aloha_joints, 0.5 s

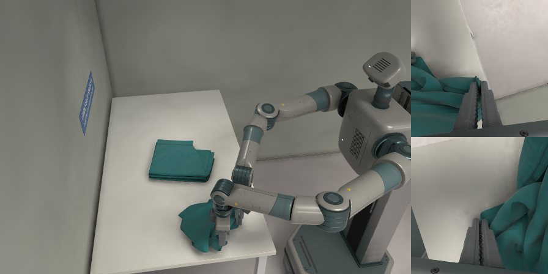R joints 92 -11 -105 56 -80 78 -4, 654 163 817, 0 0 -100, 94 -33 0, 3. L joints 96 33 -100 65 97 -86 21, 754 306 892, 0 0 -100, 18 98 0, 7. Torso joints 627. Base. Camera 926 1119 2007, -11 -79 -60, -99 14 -1
[1.669, 0.583, -1.737, 1.135, 1.687, -1.502, 0.365, 0.05, 1.598, -0.194, -1.841, 0.978, -1.398, 1.357, -0.079, 0.02, 0.627, 0.000, 0.000, 0.000]

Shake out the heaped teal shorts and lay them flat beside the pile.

[1.766, 0.606, -1.733, 1.134, 1.735, -1.585, 0.308, 0.06, 1.740, -0.126, -1.779, 1.136, -1.326, 1.442, -0.251, 0.03, 0.627, 0.000, 0.000, 0.000]
